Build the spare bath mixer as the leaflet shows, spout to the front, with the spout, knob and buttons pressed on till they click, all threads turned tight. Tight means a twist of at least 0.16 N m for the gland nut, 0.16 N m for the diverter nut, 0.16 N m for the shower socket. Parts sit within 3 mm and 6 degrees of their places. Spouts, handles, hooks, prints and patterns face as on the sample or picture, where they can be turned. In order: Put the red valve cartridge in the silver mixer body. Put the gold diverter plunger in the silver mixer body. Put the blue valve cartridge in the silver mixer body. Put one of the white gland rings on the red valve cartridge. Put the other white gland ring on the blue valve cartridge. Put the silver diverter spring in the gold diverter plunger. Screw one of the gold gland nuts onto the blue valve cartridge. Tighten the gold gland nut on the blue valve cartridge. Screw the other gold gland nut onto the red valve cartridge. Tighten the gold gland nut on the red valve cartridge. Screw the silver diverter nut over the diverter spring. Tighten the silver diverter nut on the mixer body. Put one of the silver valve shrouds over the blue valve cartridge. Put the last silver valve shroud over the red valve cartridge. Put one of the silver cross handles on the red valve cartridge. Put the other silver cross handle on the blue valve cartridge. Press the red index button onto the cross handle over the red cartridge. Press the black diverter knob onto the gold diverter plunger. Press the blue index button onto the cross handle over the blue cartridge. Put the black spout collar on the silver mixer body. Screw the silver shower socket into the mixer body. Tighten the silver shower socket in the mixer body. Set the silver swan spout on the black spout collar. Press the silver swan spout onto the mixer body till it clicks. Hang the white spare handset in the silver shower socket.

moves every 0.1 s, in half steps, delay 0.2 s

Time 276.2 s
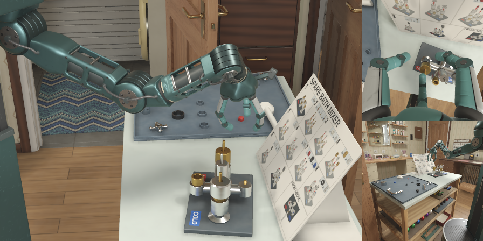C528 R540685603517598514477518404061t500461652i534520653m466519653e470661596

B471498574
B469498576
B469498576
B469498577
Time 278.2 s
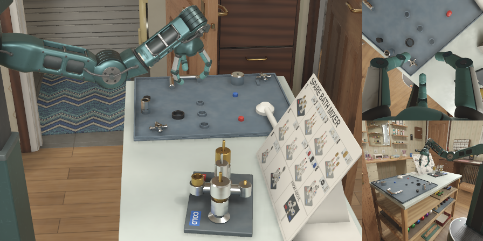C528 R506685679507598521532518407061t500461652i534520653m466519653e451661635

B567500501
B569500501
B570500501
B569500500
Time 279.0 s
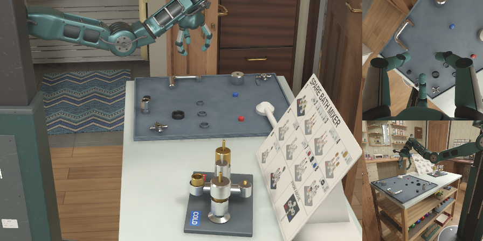C528 R509685737506598521533518407061t500461652i534520653m466519653e454661693

B545500500
B537500500
B528500500
B519500500
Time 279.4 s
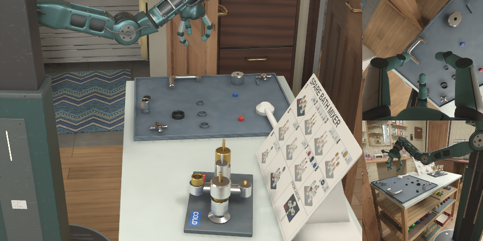C528 R510685757506598521533518407061t500461652i534520653m466519653e455661713

B509500500
B503500495
B502500485
B504500472
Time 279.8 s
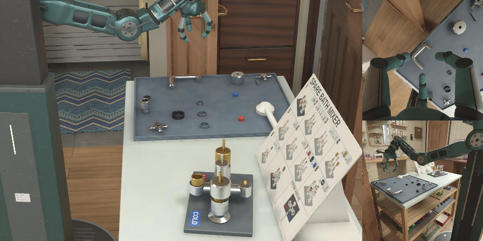C528 R510685762506598521533518407061t500461652i534520653m466519653e455661718

R502502500 B506500460
R502502502 B508499449
R502500500 B510499440
B511499433
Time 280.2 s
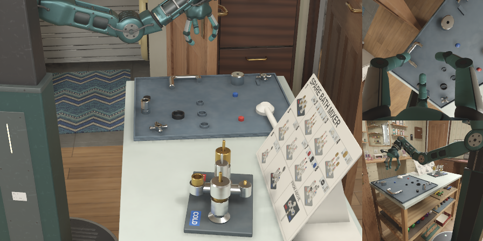C528 R519685749509598520522518404061t500461652i534520653m466519653e459661712

B512499429
R499500498 B513499424
B513499423
B513499423
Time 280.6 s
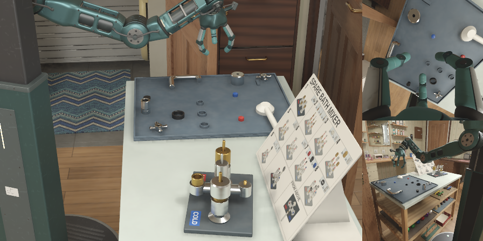C528 R532685722513598518501518402061t500461652i534520653m466519653e465661698

B512499426
B511499431
B510499438
B509499446
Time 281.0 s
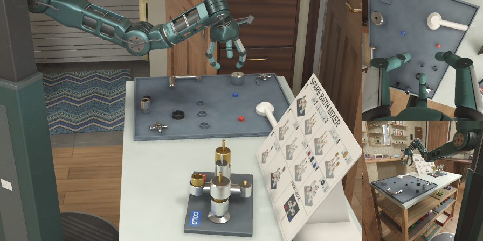C528 R539685691516598515479518404061t500461652i534520653m466519653e469661683

B507499456
R500500503 B505499467
B503500479
hold
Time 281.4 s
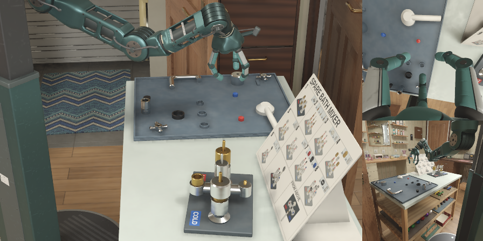C528 R539685672518598512466518408061t500461652i534520653m466519653e469661674

R500498503
hold
hold
hold
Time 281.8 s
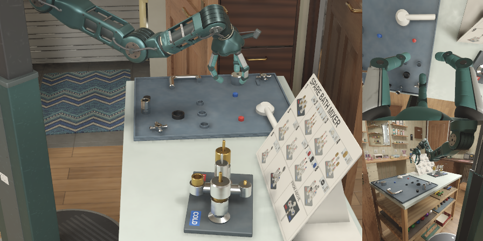C528 R539685671519598512465518408061t500461652i534520653m466519653e469661673

R503506520
R506514545499498499500
R510522572499496499500
R513528589497494500500
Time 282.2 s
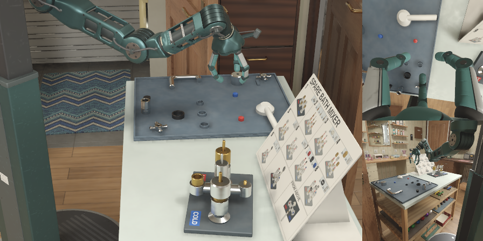C528 R540686675519598512466518408061t500461652i534520653m466519653e469663676

R514532600497494500500
R514532603499494499500
R514530603499494499500
R514532600499494499500
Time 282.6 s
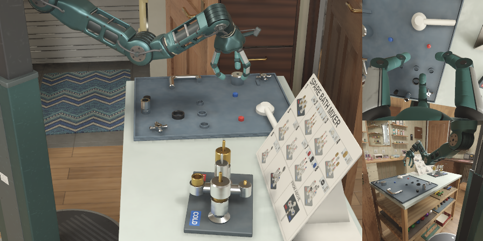C528 R543693696519598511470516406061t500461652i534520653m466519653e470670688

R514532603496494499500
R514532603
R514530603499496499500
R512532602499494499500
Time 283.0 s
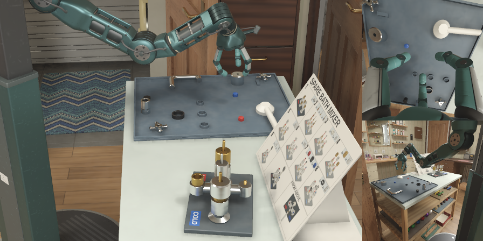C528 R546699718519598509473514405061t500461652i534520653m466519653e471673701

R512532602499494499500
R512532602497494497500
R512532602497494497500
R512532599499494499500
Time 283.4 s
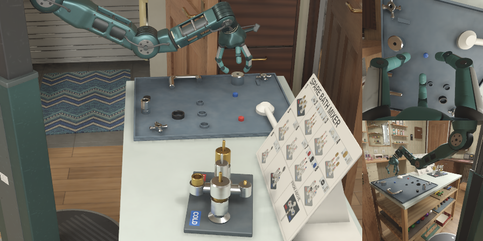C528 R549707740519598508477512403061t500461652i534520653m466519653e471673713

R511530583499494499500
R506530562497494497500
R503530534
R502528513500498500500
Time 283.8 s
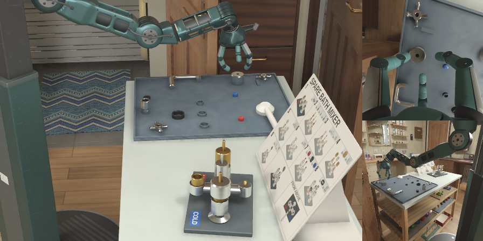C528 R551713756519598507481511402061t500461652i534520653m466519653e472669721

R501520501
R501508499
R500504500
hold
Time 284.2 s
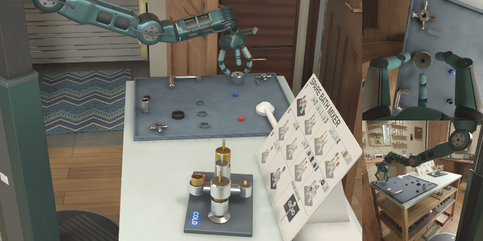C528 R551718759519598507483510402061t500461652i534520653m466519653e472667724

hold
hold
R500518500
R500538500
R499538501
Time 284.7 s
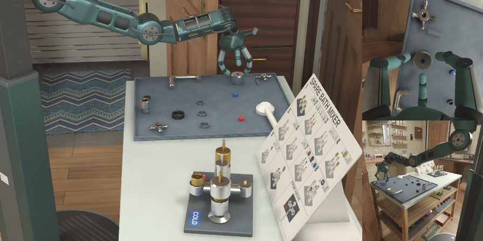C528 R551718759519598507483510402061t500461652i534520653m466519653e472667724

R500524500
R500514500
R500508500
hold
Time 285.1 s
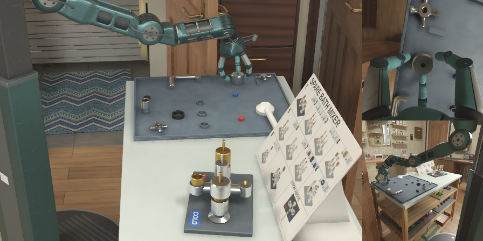C528 R551725760519598507483510402061t500461652i534520653m466519653e472667724

hold
hold
Rt500505500i496497500m505497500
hold
Rt500505500i496497500m505497500
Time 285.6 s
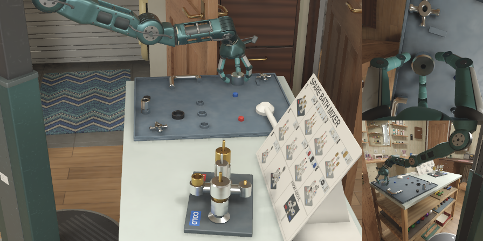C528 R551726760519598507483510402060t500462652i534519653m467519653e472667724

Rt500505500i496497500m505497500
Rt500505500i496497500m505497500
Rt500505500i495497500m501499500
Rt500502499i497498499m504498498
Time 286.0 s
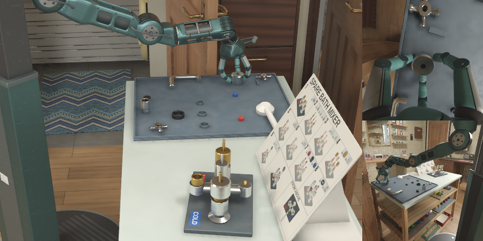C528 R551726760519598507483510402049t500468652i529517653m472516653e472667724

Rt500505498i492495497m509495496
Rt500509497i487493495m514492495
Rt500510497m514492495
R500492500
R500482500i487493495
R501474496500504500500
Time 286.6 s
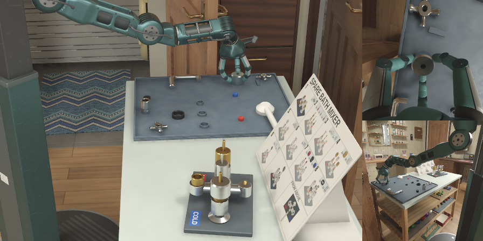C528 R551726760519598507483510402045t500470652i528516652m473515652e472667724

R501472490500514503500
R505472469499522507500
R514474438497530509500
R518474411497536509500
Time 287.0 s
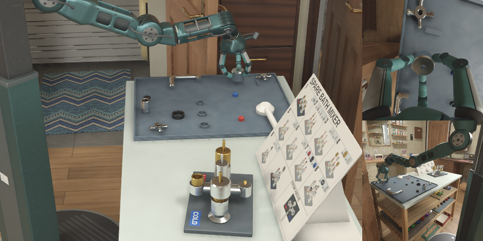C528 R551720757517598505474509404045t500470652i528516652m474515652e472668723

R516476398497534509500
R515478394499532507500
R513478392497530506500
R510478392497530506500
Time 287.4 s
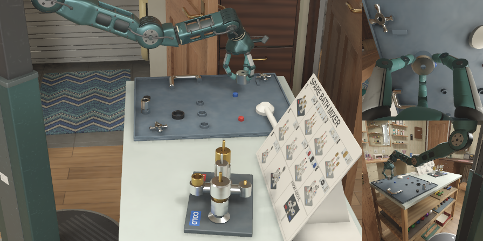C528 R555715736512599500450506414045t500470652i528516652m474515652e474667714

R508478392497528506500
R505480392499528504500
R503478391497528503500
R499478393497528503500
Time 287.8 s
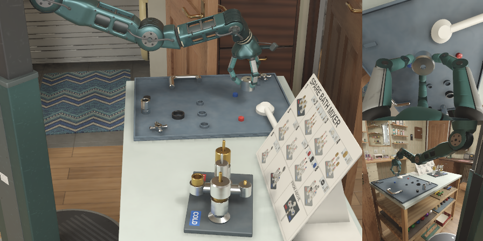C528 R557711712508600496433503426045t500470652i528516652m474515652e475664704

R495476394497528503500
R492476394497528503500
R492476394496528501500
R489476394497528500500
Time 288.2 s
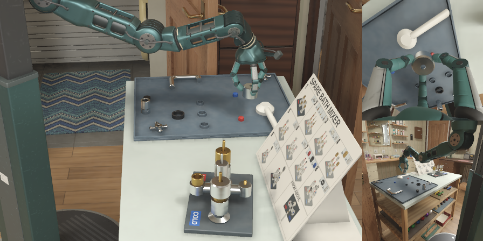C528 R556706689504600494418500442045t500470652i528516652m474515652e475662693

R485476393497528500500
R482474395497528500500
R479474396496528499500
R477476396496528499500
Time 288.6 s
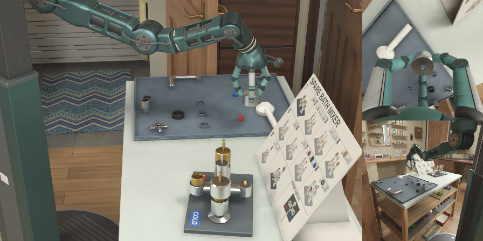C528 R553701666503600491408499461045t500470652i528516652m474515652e474658683

R474474396496528499500
R471474398497528497500
R468474398497530497500
R467474400496530496500
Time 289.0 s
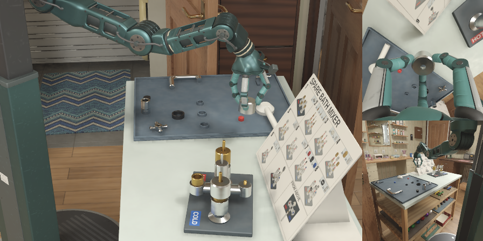C528 R548696646502599489402499478045t500470652i528516652m474515652e472656675

R464474400496530496500
R462476401496530496500
R460476401496530496500
R458476403494532494500
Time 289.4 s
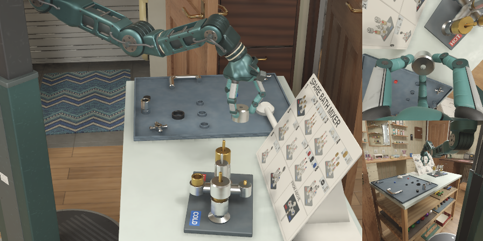C528 R540690621502599486400502504045t500470652i528516652m474515652e467652663

R455480403494536494500
R460484413494538494500
R467492431494536494500
R478502456494528494500
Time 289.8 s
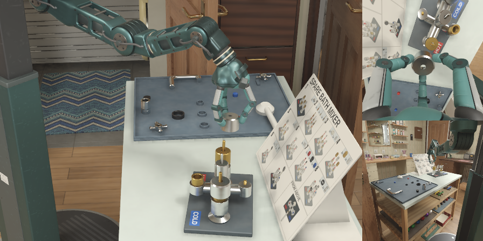C528 R532686603502598482404506526045t500470652i528516652m474515652e464649657

R489510480497518497500
R499512496499510499500
R501510501
R500506503
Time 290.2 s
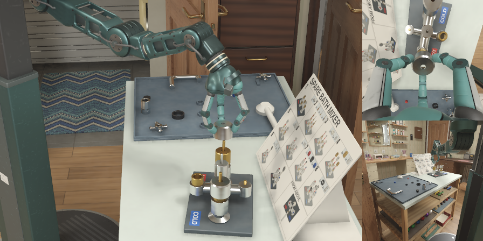C528 R528687594501598480410510543045t500470652i528516652m474515652e461649654

hold
Rt500509497m513494496
hold
hold
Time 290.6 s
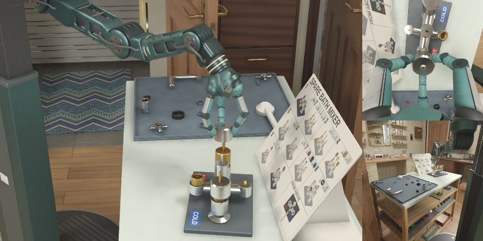C528 R528688595501598480411510544045t500470652i528516652m474515652e461650654

R503510497506500500500
R503522497510500501500
R501530499508500500500
R500534500
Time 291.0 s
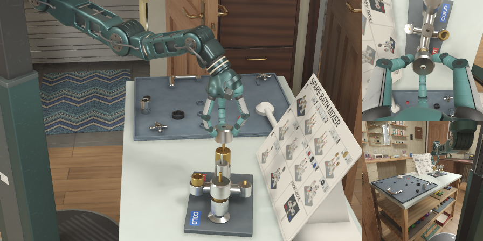C528 R528690594501599483411508544045t500470652i528516652m474515653e461645653

R500532500
R499526501i487493495m513494495
R499520501i487493495m513494495
R500516500i487493495m513494495
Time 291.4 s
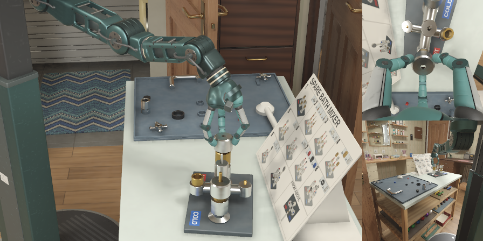C528 R528697594501599485411508544045t500470652i528516652m474515653e461646653

Ri487493495m513494495
R500502500i487494495m513494495
Ri487494495m513494495
Ri487494495m513494495
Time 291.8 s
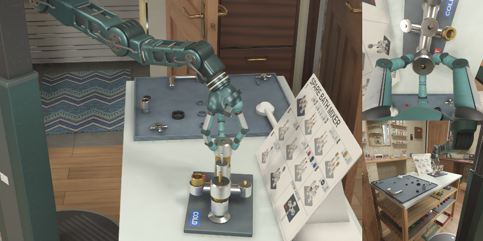C528 R528699594501599485411508544045t500470652i528516652m474515652e461647653

R500502500m513494496
R500514500m513494496
R500526500i487494496m513494496
R499528501i487494495m513494495
R499520501i487494495m513494495
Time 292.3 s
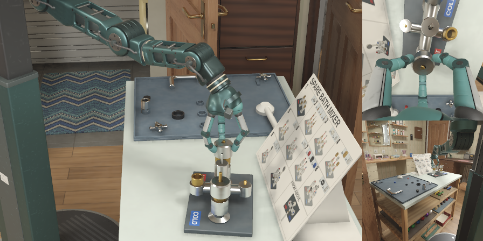C528 R528703594501599485411508544045t500470652i528516652m474515653e461648653

R500510500i487494495m513494495
R500506500i487494496m513494496
Ri487494496m513494496
Ri487494496m513494496
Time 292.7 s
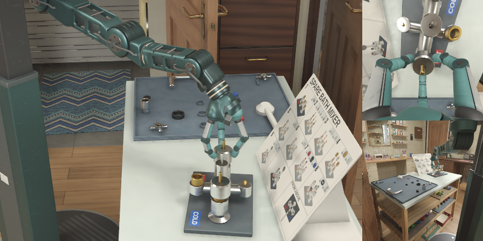C528 R528706594501599485411508544045t500470652i528516652m474515653e461648653

Ri487494495m513494495
Ri487494495m513494495
Rt500507498i490495497m510496497
Rt500502499i497498499m503499499
R500500500500502500500t500499500i501500500m499500500
Rt500499500i501501500m499501500
R500496500500498500500t500498500i501501500m499501500
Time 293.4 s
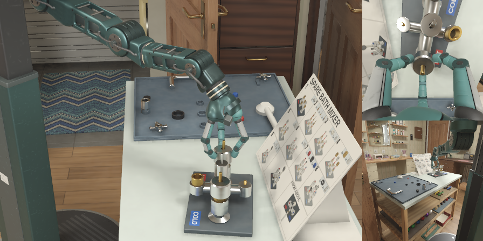C528 R528706594501599485411508544046t500470652i528516652m473516653e461648653

R500480500t500498500i502501500m498501500
R500462500t500497500i503502500m497502500
R506450497497500497500i502501500
R510440493496500496500t500498500i501500500
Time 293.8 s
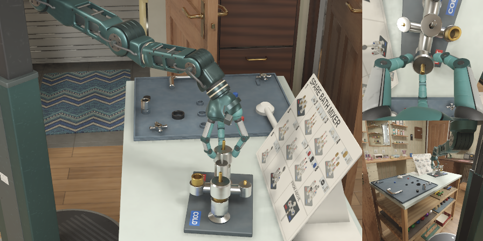C528 R528703594501599485410508544051t500467652i530518652m471517653e461648653

R514430489494500494500t500498500
R518424484491500492500
R515436487491500492500
R511454491496500493500
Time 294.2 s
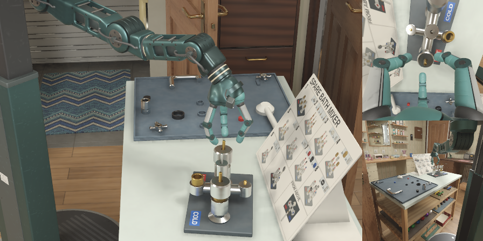C528 R531689592505598481411513543056t500464652i532518652m469518653e462642653

R506478494
R500492497499500499500
R500500500
hold
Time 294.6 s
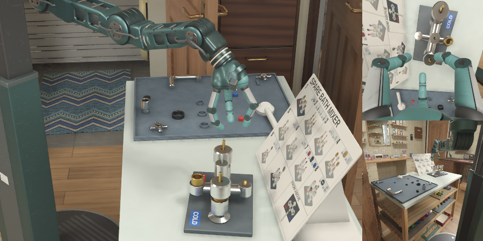C528 R533681590509597478411518543056t500464652i532518652m469518653e462639652

hold
B500500501
B497500507
B493500518
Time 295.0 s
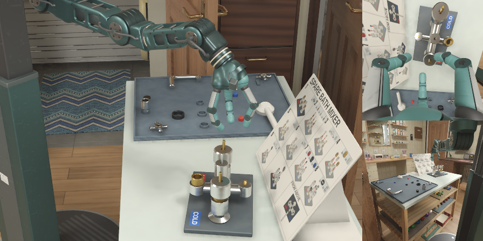C528 R533681590509597478411518543056t500464652i532518652m469518653e462639653

B488500531
R499498501 B483499543
B478499554
B475499562
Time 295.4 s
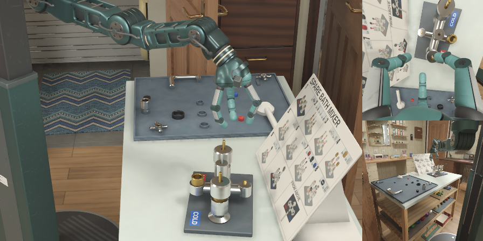C528 R537681597511597479409518537056t500464652i532518652m469518653e462639656

R500500500 B472498569
B470498575
R501500502 B469498577
B469498577
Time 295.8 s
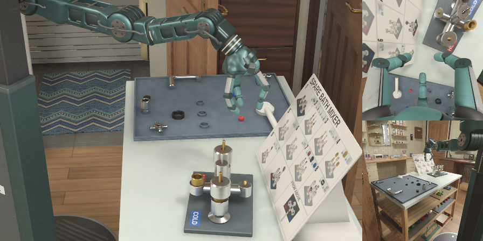C528 R545681620514597481403518519056t500464652i532518652m469518653e461639663

B469498577
B471498573
R500500500 B473498568
B476498559
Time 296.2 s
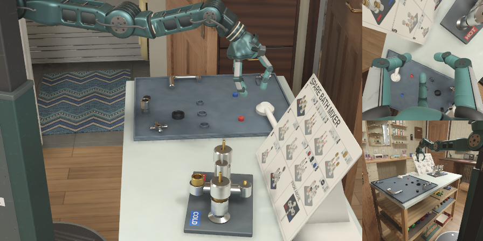C528 R550681648518597485402518497056t500464652i532518652m469518653e457639671

R500500500 B480499549
B484499538
R500500498 B489499527
B494499514
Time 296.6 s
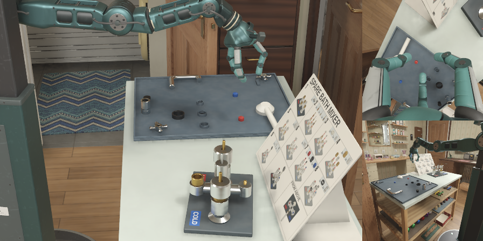C528 R549681669521597488404518480056t500464652i532518652m469518653e454639676

R500500498 B501499503
B510499499
B522499500
R501500506 B534500502
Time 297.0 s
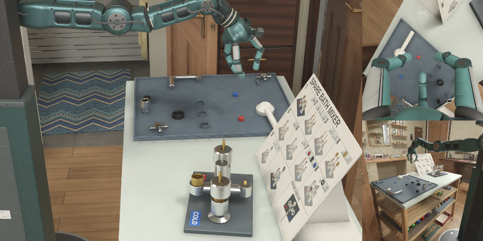C528 R548681674521597489405518477056t500464652i532518652m469518653e454640677

B544500503
B552500503
B558500502
B563500502
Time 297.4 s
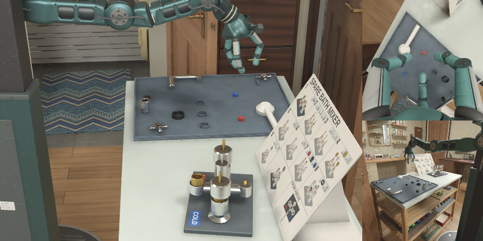C528 R549681689521597489404518477056t500464652i532518652m469518653e455639695

B566500501
B566500501
B565500501
B562500501
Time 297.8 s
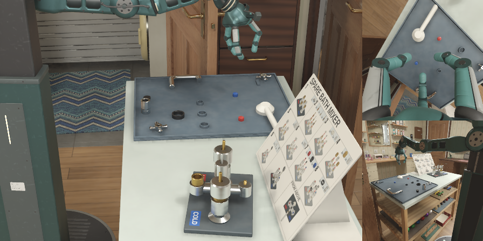C528 R551681717521597489405518476056t500464652i532518652m469518653e457639723

B556500501
B548500500
B539500500
B529500500
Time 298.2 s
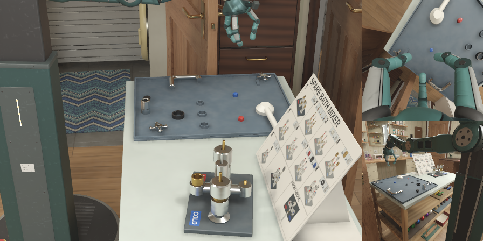C528 R552681741521597489405518476056t500464652i532518652m469518653e458639743

B518500500
hold
B501500495
B500500488
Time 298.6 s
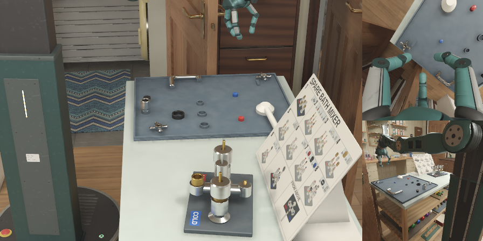C528 R553681755521597489405518476056t500464652i532518652m469518653e458639757

B501500479
R500500500 B502500472
B502500466
B503500460
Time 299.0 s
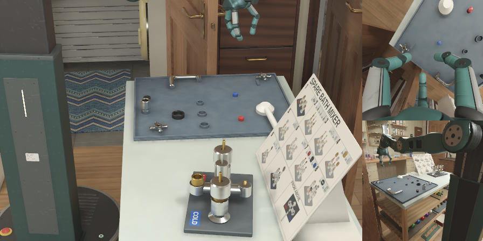C528 R553681748521597488404518480056t500464652i532518652m469518653e459639753

B503500454
R499500496 B504500449
B504500443
R500500500500502500500 B504500438
